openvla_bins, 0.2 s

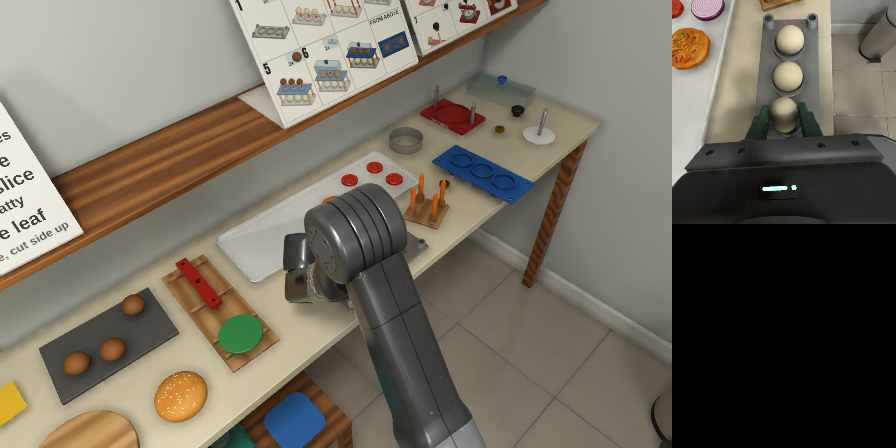R 40 97 1153, 46 19 87, 75 44 -50, 40. Base. Camera 935, -5 -71 -70

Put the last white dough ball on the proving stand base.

129 132 130 128 128 128 87 128 128 128
